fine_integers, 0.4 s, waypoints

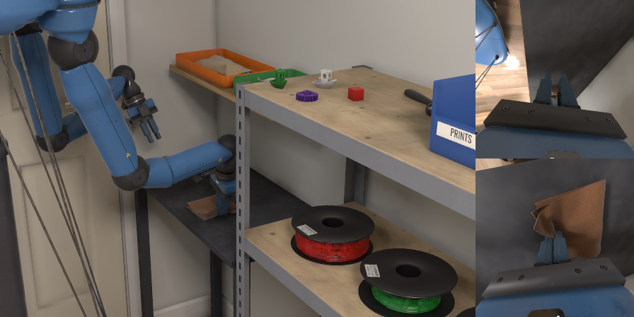R 522 -100 17, 1 23 -97, 2 97 23, 6. L 462 252 150, 29 -34 -89, 95 1 31, 17. Base. Camera -367 -1725 899, 47 81 -36, 86 -50 0
52245,-10031,1686,401,31102,3652,623,46249,25224,15012,19395,18459,-356,1692,0,0,0

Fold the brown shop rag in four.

52072,-10003,1454,419,31175,3659,314,46363,25260,15001,19433,18469,-267,1692,-27,0,-1
